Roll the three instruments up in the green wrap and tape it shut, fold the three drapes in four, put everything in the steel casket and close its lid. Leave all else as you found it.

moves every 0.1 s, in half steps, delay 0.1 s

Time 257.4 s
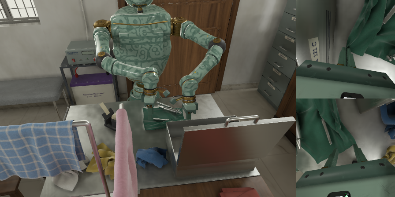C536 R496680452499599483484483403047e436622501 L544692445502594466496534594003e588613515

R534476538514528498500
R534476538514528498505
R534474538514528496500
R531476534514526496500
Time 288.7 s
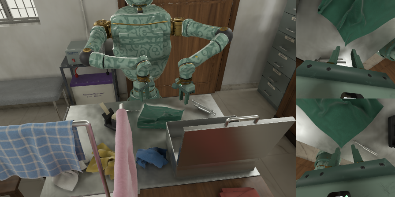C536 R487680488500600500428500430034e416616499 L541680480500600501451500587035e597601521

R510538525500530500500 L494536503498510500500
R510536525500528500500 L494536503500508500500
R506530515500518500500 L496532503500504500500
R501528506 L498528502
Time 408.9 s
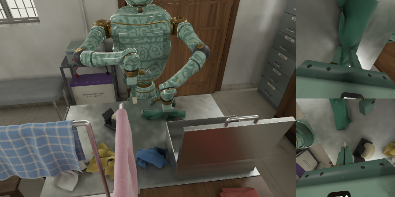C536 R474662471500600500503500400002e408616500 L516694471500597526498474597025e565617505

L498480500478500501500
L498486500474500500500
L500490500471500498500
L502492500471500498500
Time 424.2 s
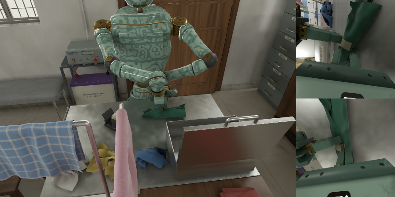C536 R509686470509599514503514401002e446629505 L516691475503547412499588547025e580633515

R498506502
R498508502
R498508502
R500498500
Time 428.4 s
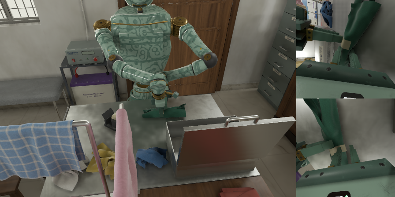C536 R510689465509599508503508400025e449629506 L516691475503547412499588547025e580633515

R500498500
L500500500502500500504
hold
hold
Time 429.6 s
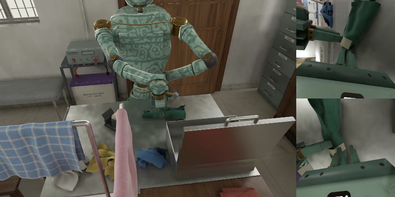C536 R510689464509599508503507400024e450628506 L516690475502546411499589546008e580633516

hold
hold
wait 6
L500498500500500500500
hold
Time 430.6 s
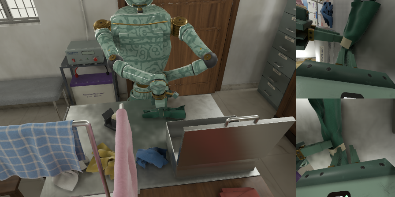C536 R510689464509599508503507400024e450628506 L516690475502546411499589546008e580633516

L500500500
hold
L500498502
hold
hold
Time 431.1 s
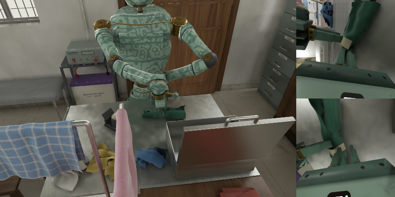C536 R510689464509599508503507400024e450628506 L516690475502546411499589546008e580633516

hold
L500500500500500500510
L500500500500500500503
L500500500500500500509
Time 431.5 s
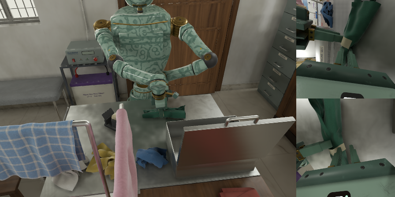C536 R510689464509599508503507400024e450628506 L516690475502547412499589547013e580633516

hold
hold
hold
L498498502
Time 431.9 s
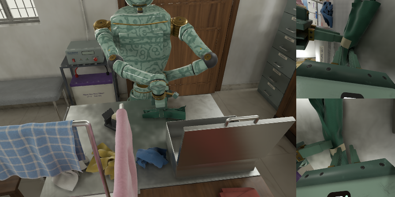C536 R510689464509599508503507400024e450628506 L516690475502547412499588547022e580633516

L499496508
L500494516
L501490518
L499488518
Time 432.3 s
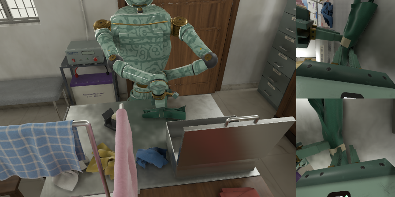C536 R510689464509599508503507400024e450628506 L516689477502547412499588547022e581634516

L499488518
L501488518
L501488518
L498490516
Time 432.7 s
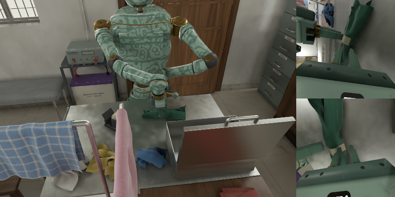C536 R510689464509599508503507400024e450628506 L516687480502547412499588547022e582635518

L497494510
L499496504
hold
hold
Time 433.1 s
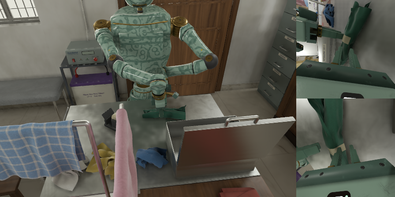C536 R510689464509599508503507400024e450628506 L516686483502547412499588547022e582636518

R500494500 L515494504512500502508e516470496
R500490500 L527490506525502504515
R500490500 L531488508531504504500
R500490502 L531486508531502504508
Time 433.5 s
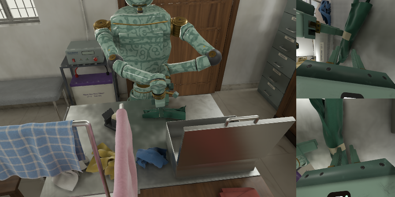C536 R510688464509599508503507400024e450628506 L520684483500557418498582557037e586630518

R500488502498500502500 L531486508531502504500
R498488502 L529486508529504504508
R500490502500500500500 L529486508529504506500
R500490500 L529486508531502506507
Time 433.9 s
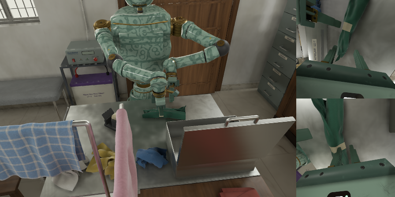C536 R510686464508599507502507400024e449627505 L526682485497574432498568574053e596618522

R500488500 L530484510531502504500
R498488502498500500513 L529484508529502504508
R491488507 L522488497529502504500e514456514
R484486514496500501523 L512492484529500502507e497462496
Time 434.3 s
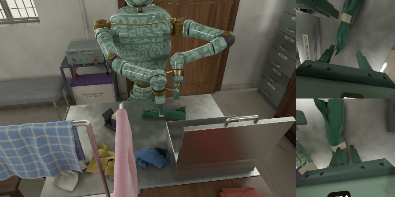C536 R510684464508599507502506400029e448626505 L532679487493585448498552586068e604608528

R478486515496500501500 L509494478528500500500
R478486515496500501514 L509494478528500500508
R480486517496500501500 L509492478528500500500
R480486517496500501514 L509492478528500500507
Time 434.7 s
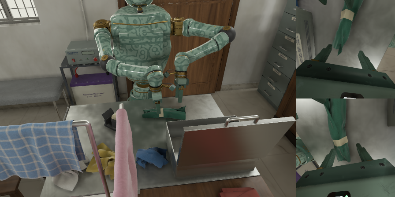C536 R506681468508600503502502400066e440627503 L535677482492595471498529596083e602602527

R478486515 L507492481529500502500
R480486515498500498500 L508492483527500502500
R490490512 L505494489516500500500
L502496498506500499500
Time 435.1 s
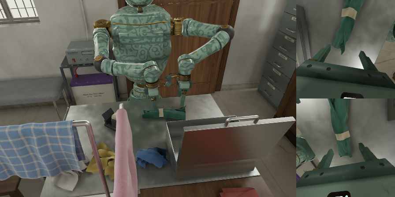C536 R501678471509600500502500400080e432627501 L537676477491599490498510599090e599599523

R500500502500500502500
hold
hold
R517506504501500504494
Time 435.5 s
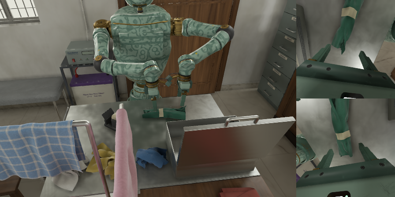C536 R501678471508600500502500400080e432627501 L537676477491599491498508600090e598599523

R535516507499500508488
R546520508500498512500
R541520506499498510500
R525524504499500506500
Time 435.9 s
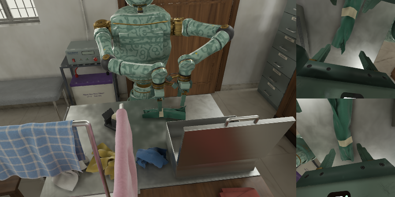C536 R509681472502600501503501400068e441627503 L537676478491599491498508600090e598599523

R507530503
R500530500
R500530500
R500532502
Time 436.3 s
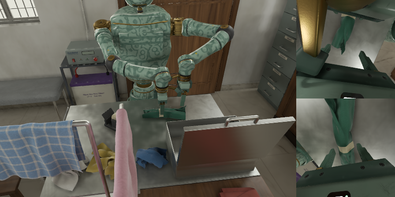C536 R511688472500600500503500400068e447629505 L537676477492599491498508600090e598599522

R500532500
R500532500
R498528500
R498516500
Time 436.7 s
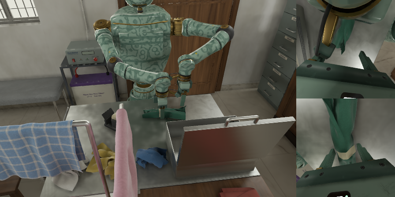C536 R511695472500600500503500400068e448632507 L537676478491599491498508600090e598599523

R500506502
hold
hold
R500498500500500500494
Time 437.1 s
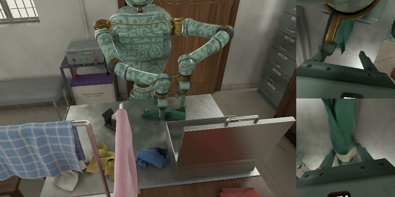C536 R511697472500600500503500400068e449633508 L537676478491599491498509600090e598599523

hold
R500498502500500500496
hold
hold
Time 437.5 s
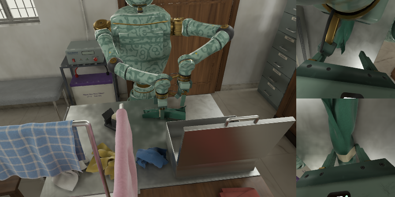C536 R511697472500600500503500400057e449633508 L537676478491599491498508600090e598599523

R498500500498500500494
hold
R500498500500500500495
hold
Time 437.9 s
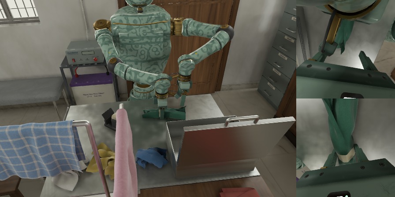C536 R511697472499600499503499400046e448634508 L537676478491599491498508600090e598599523

hold
hold
R500500502500500500494
hold
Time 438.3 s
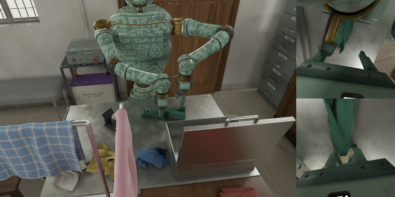C536 R511697472500600500503500400040e449633508 L537676478491599491498508600090e598599523

R498500502500500500496
R498498500
R500498500500500500497
hold
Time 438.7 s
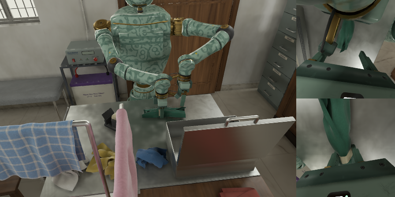C536 R511697472500600500503500400034e448633508 L537676478491599491498509600090e598599523

hold
R498500500500500500494
hold
R500500502500500500494
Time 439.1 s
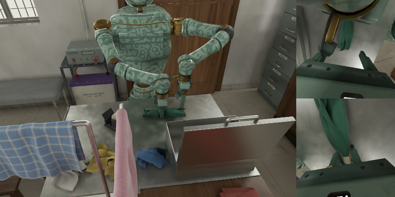C536 R511697472500600500503500400029e449633508 L537676478491599491498509600090e598599523

hold
R500502502500500500494
hold
hold
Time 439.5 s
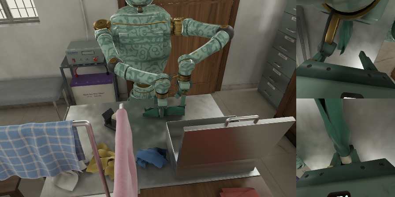C536 R511697472500600500503500400026e449633508 L537676478491599491498509600090e598599523

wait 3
R496490503
R494480503
R494472503
R494472503500500500504
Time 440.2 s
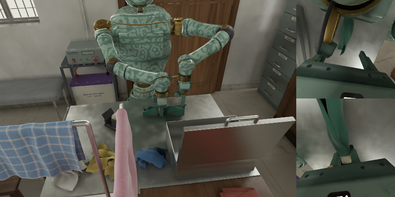C536 R510694473500600500503500400025e447633507 L537676477491599491498508600090e598599523

R496470503
R496470503
R494472503
R494474503500500498500
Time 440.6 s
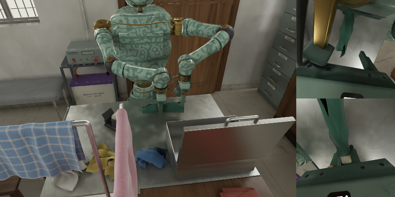C536 R509688473500600500503500400025e445630505 L537676477491599491498508600090e598599523

R496482503
hold
hold
hold
hold
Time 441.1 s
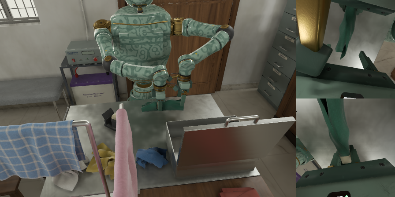C536 R509686473500600500503500400025e443629504 L537676477491599491498508600090e598599523

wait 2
R483498509
R464496517
R455496523
R457496522
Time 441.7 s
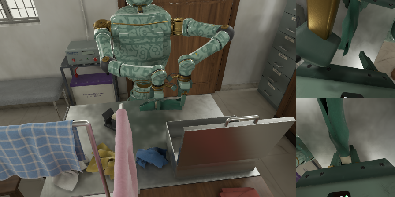C536 R505685475501600499503499400025e438630503 L537676477491599491498508600090e598599523

R457498522
R457498522
R456496520
R456496520
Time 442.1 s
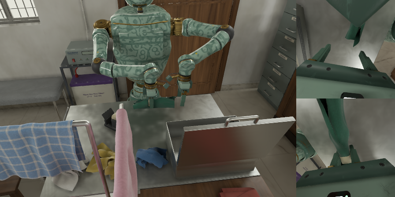C536 R497685479501600499503499400025e427631502 L537676477491599491498508600090e598599523

R459496522
R459498522502500502500
R456498520
R456496520
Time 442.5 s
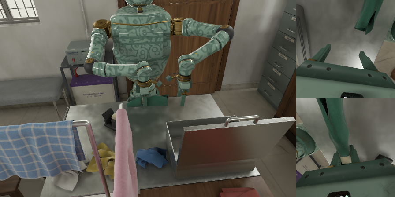C536 R488685484501600500503500400025e417631502 L537676477491599491498508600090e598599523

R456498515
R453498509
R450500505
R450500505
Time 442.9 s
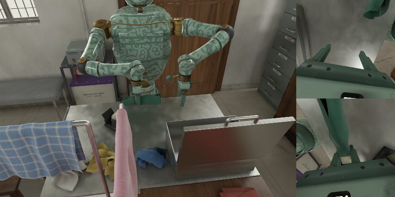C536 R477685487500600500503500400025e406631504 L537676478491599491498508600090e598599523

R450500505
R450498505
R450500505
R452500505
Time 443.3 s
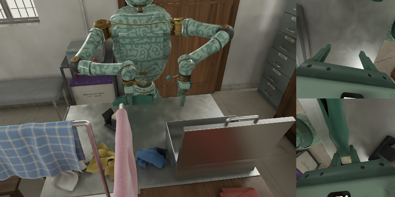C536 R466685488500600500503500400025e396630507 L537676477491599491498508600090e598599523

R452500505
R450498505
R450498505
R452500507
